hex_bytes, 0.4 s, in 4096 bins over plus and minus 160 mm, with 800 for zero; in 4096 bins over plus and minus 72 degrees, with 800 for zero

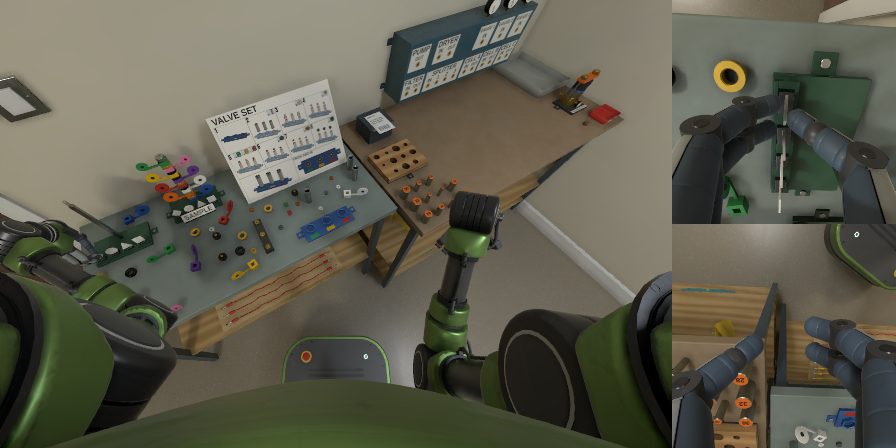R 318 629 308, 0 100 2, -79 1 -61, 33, tips 0 -25 145, 12 24 147, -12 25 147. L -737 713 303, -1 100 1, -47 -1 88, 6, tips 0 11 145, 12 -11 147, -12 -12 146. Base. Head 0 60. Camera 1551, 0 87 50, 100 0 0

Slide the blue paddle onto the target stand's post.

412A5483F7E77E4624BE080080080080080080080080080074C7C662F6A69C6BCCD7F80082B8008007E28008007E980C800800800800800
